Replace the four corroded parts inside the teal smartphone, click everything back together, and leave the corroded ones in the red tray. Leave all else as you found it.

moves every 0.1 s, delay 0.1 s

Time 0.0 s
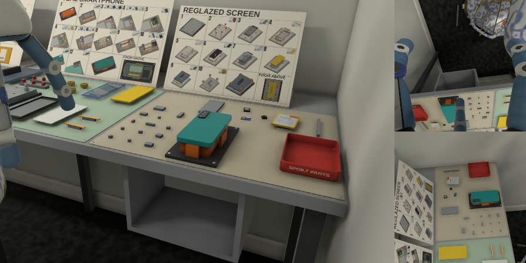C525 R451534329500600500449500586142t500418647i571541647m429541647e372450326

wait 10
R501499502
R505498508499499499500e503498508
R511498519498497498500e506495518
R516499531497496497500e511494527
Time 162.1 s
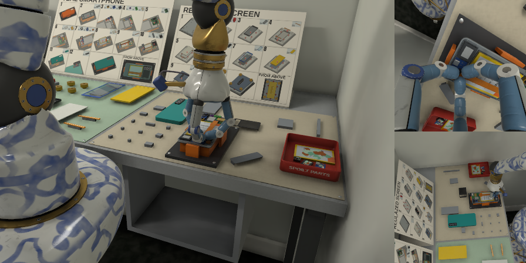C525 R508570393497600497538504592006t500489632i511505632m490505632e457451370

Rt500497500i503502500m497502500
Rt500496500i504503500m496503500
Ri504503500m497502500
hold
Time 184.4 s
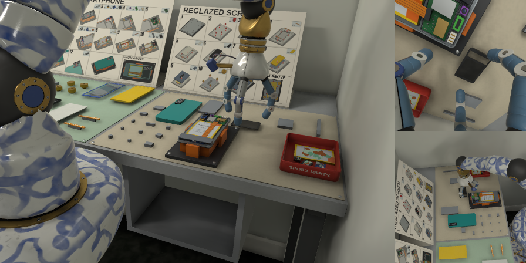C525 R534569428498600495537506593090t500447647i546526647m454527647e474468394

R501504500500499499500t500502500i496498500m504497500
Rt500501500i498499500m502499500
Rt500505499i493496499m507496499
Rt500501500i498499500m502499500
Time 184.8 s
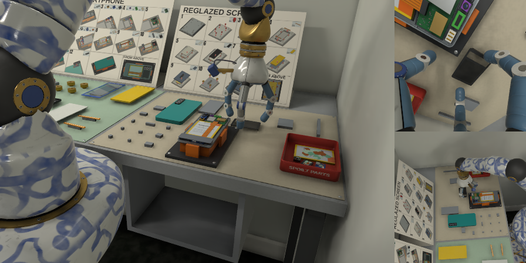C525 R534571429498600495534505594081t500451647i542524647m458524647e475469395

Rt500505499i494497499m506496499
Rt500499500i502502500m498501500
R500502499
R500504498500499500500i503502501m497502501
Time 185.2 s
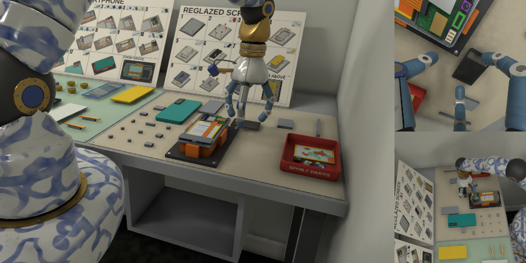C525 R534571429499600495534505594073t500454646i538522646m462522646e475469395

R500505499
R500505499
R500504500
R500503500
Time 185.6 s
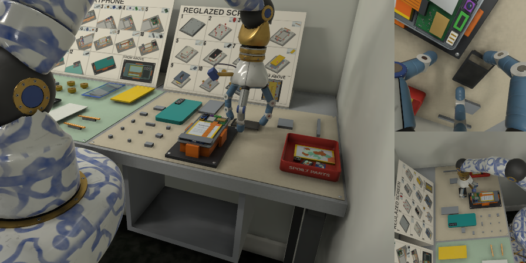C525 R534573428499600495533505594078t500453646i540524647m459523647e475469395

R500502500
hold
R499501500t500503500i498498500m503499500
Rt500505500i496497500m504498500
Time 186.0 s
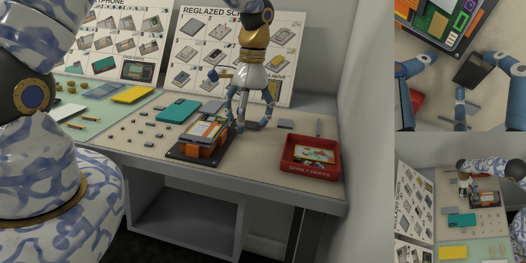C525 R534574428499600495533505594078t500453646i540524647m459523647e475469396

R500500500i496497500m504498500
Rt500505500i496497500m504497500
Rt500505500i495498500m504497500
Rm505497500
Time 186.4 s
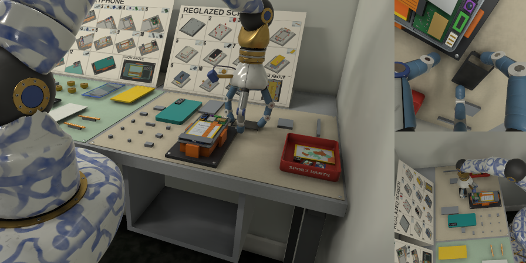C525 R534574428499600495533505594069t500459646i537521647m462521647e475469396

Rt500502500i495498499m505498499
Rt500504499i491496498m509496498
hold
hold
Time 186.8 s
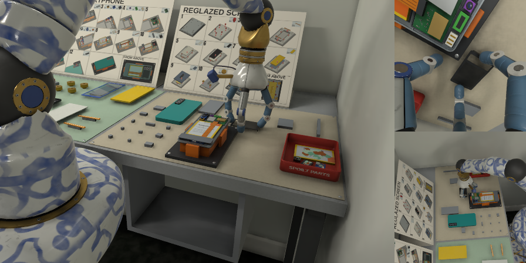C525 R534574428499600495533505594064t500463646i537519647m462519647e475469396

hold
hold
R500499500
R500498500
R500497500
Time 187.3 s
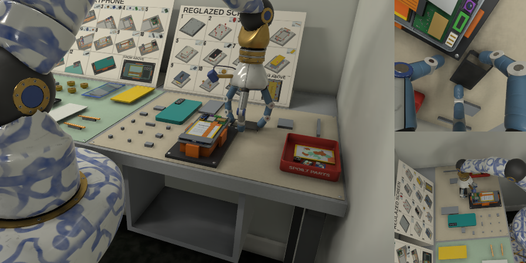C525 R534574428499600495533505594063t500465645i537518647m462518647e475469396

R500496500
R500495500
R500495500
R500495500e497499501
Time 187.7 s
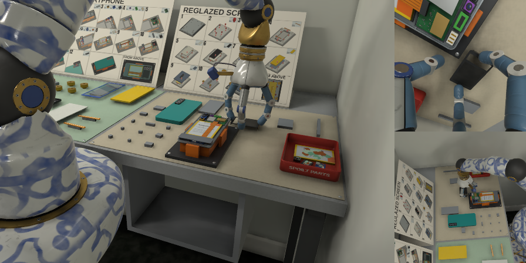C525 R534572428499600495533505594063t500465645i537518647m462518647e475469395

Re497499502
hold
hold
R500499500
R500498500
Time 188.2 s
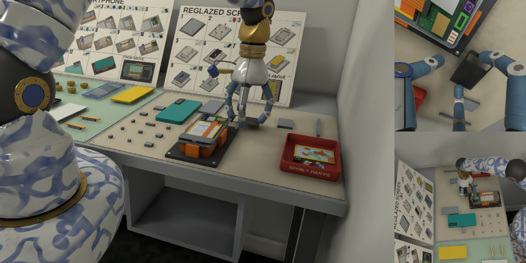C525 R534571428499600495533505594063t500465645i537518647m462518647e474468395

R498490499
R494481498
R482475491
R470475484
